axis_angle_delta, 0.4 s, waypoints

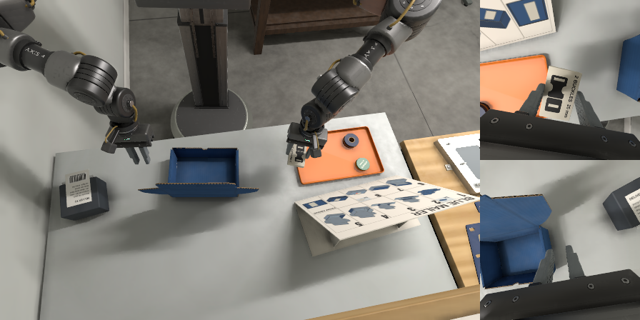R 583 -157 180, 37 6 -93, 1 -100 -6, 22. L 546 337 136, 17 -4 -99, -23 -97 0, 55. Base. Camera 862 101 910, -35 5 -94, 2 100 4

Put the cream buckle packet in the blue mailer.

right position: -0.1 0.0 0.1; rotation: 0.36 -0.90 0.24 0.1
left position: 2.8 -15.8 0.1; rotation: -0.03 0.00 1.00 8.0; gripper: 5.0
base: 0.0 0.0 0.0
